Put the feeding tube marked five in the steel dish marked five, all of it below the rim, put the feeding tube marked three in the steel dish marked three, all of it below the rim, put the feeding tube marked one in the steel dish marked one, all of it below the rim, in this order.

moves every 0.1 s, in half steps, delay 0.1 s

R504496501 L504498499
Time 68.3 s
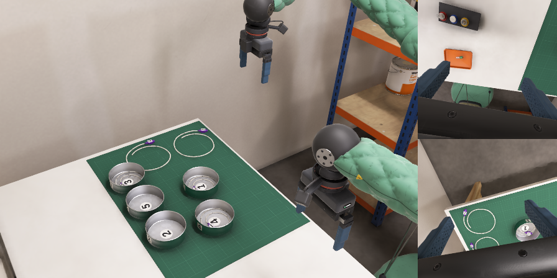C536 R534673568500600500549500413110e617618665 L558683416500600500450500587110e660644342

Re485510494
R504496499e482528499
Re478544501 L502496500
Re478548501
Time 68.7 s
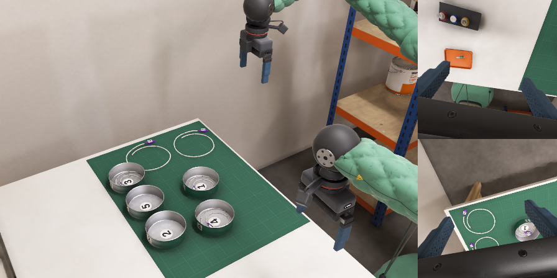C536 R534673568500600500549500413110e616621665 L558684416500600500450500587110e660644342

R504498501500500500460e480542499
R503506506500496500460e488520498
R501514510500492500460e495498497
R495530521500484502460e500508502
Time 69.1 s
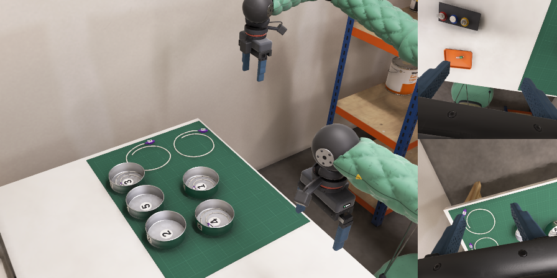C536 R534674569501600500551499414070e613631667 L558683416500600500450500587110e660644342

R491550532500474502460e501528506
R484564539500466500477e503526508
R482570541502464500500e500510502
R476568530502464502500e486534498
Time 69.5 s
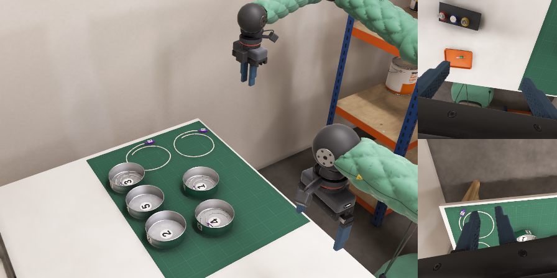C536 R530686575501600500567499426024e616632669 L558683416500600500450500587110e660644342

R468562515500464502500e469580496
R463544497500472500500e450634489
R463524485500482500500e440672479 L502498500
R464514477500484502500e438686467
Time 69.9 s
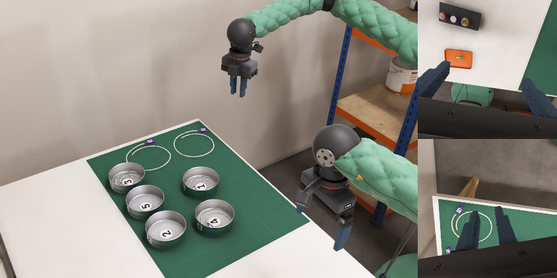C536 R522698577501600500582499443024e612642668 L558683416500600500450500587110e660644342

R466512475500484502500e436672449
R456510462500484502500e427664430
R447510453500482502500
R439512444502480502500 L504500499
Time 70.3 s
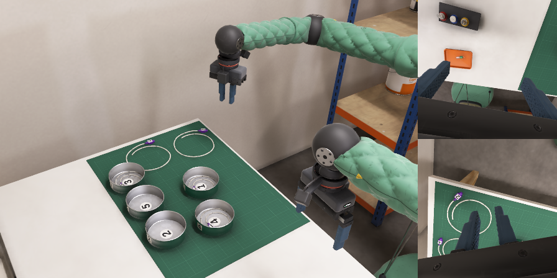C536 R513701571500600499589500454024e601673661 L558683416500600500450500587110e660644342

R428510440502478500500
R419512431500474500500 L502496500
R416514427500472502500
R417514429501472504500
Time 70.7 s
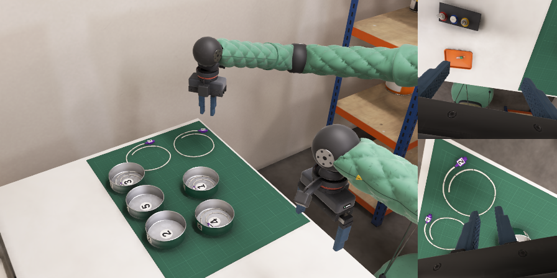C536 R496705557501600499596499470024e585693640 L558684416500600500450500587110e660644342

R417512429500472502500e432518395
R415514430500472502500e433486405
R415514430501472504500e437458416
R415512432501474504500e440460412
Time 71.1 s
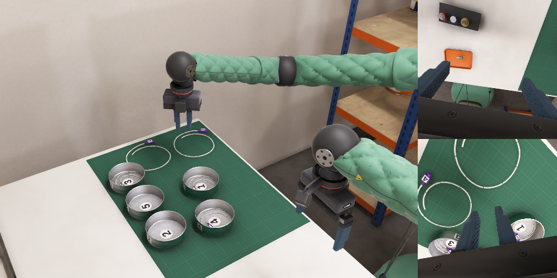C536 R477710542501600500600499491024e571696620 L558683416500600500450500587110e660644342

R413510432500474502500e441478391
R415512430498472502500e445480385
R415512430499472504500e450474384 L504496499
R415512434501474504500
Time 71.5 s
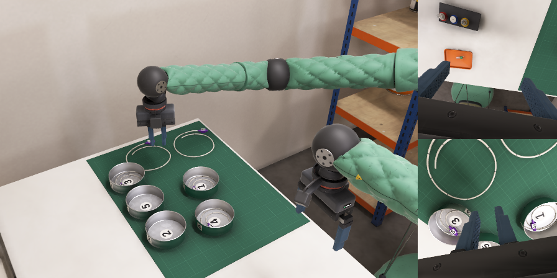C536 R458714527502600500599498512024e560689601 L558683416500600500450500587110e660644342

R413512430501472504500 L504496499
R415512430501472504500
R424510438501476504500
R438506451501480504500
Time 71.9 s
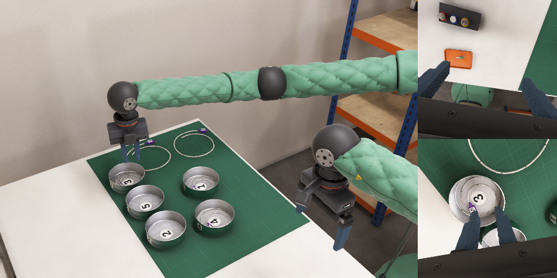C536 R440718513501600500595499531024e552683575 L558683416500600500450500587110e660644342

R459500468501486504500
R482496485500494502500
hold
hold
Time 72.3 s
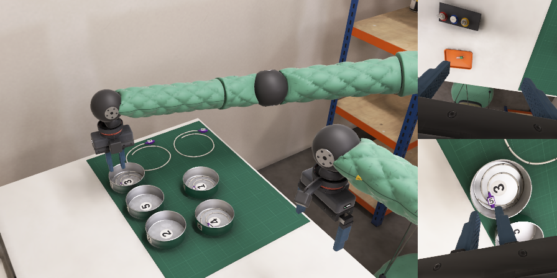C536 R432720507501600500592499539024e549676557 L558683416500600500450500587110e660644342

hold
hold
R510512497500496502500
R516530496500494502500
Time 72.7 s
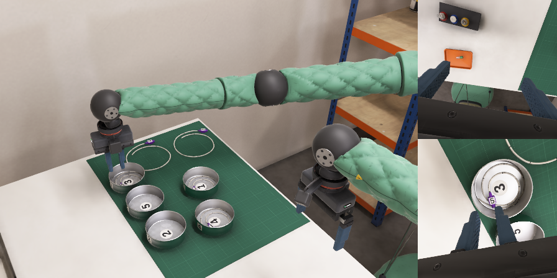C536 R431720507501600500592500540024e549676556 L558683416500600500450500587110e660644342

R516548500500494500500
R514556500498496500500
R510556501
R506546501
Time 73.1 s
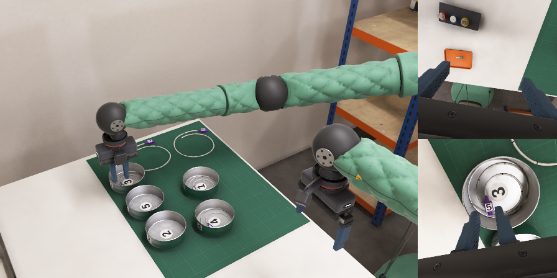C536 R434731506500600500590500543024e550682559 L558683416500600500450500587110e660644342

R506528499
R506514499
hold
hold
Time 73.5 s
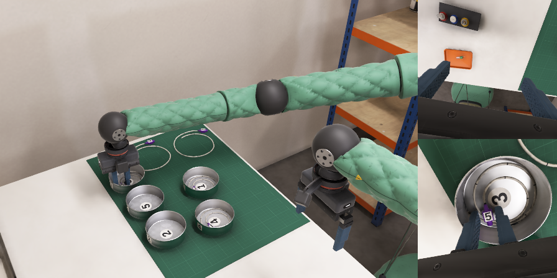C536 R434737506500600499590500543024e551686559 L558683416500600500450500587110e660644342

R504498499500500500486
hold
hold
hold
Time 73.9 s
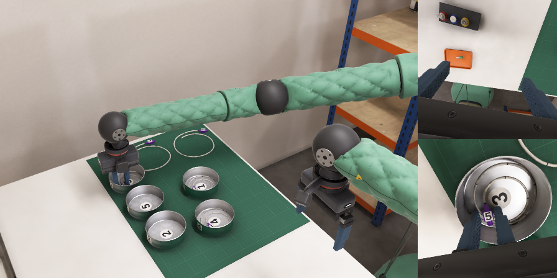C536 R434737506500600499590500543015e551686559 L558683416500600500450500587110e660644342

hold
hold
R506498501500500500495
hold
hold
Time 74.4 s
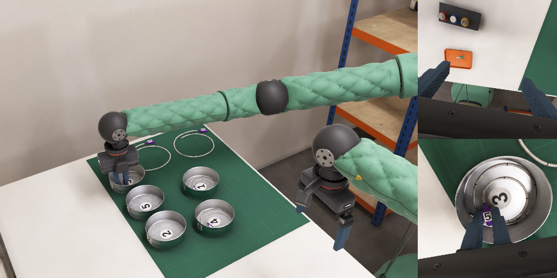C536 R434737506500600499590500543015e551686559 L558683416500600500450500587110e660644342

hold
R504490499
R504480499
R506464499
R506448501e492466471
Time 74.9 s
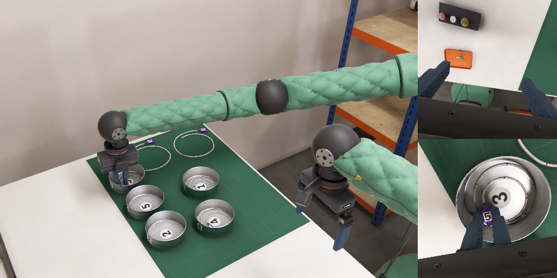C536 R434736506500600499590500543014e550685559 L558683416500600500450500587110e660644342

R504432501
R504418499500500500500
R506406497
R504396497
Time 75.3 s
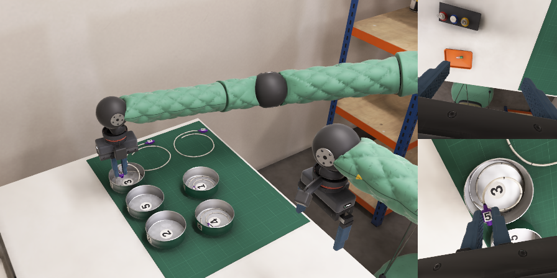C536 R434723507500600499590500543014e549679561 L558683416500600500450500587110e660644342

R504386499
R506382499
R508386497
R509392491
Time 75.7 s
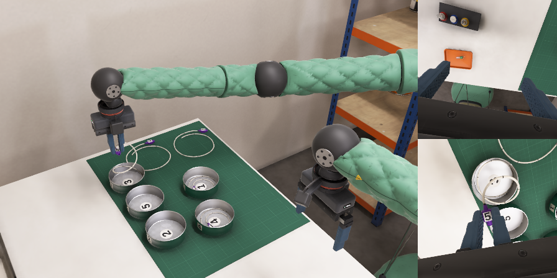C536 R434700506500600500590500543014e548669560 L558683416500600500450500587110e660644342

R511408478
R515428467
R521446450
R526462442e503470439
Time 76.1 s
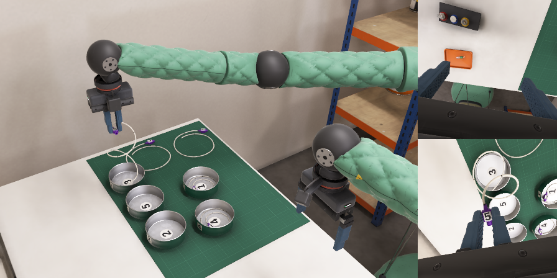C536 R435681502500600500590500543014e547658554 L558683416500600500450500587110e660644342

R529480435
R527492435
R525504440
R522508446
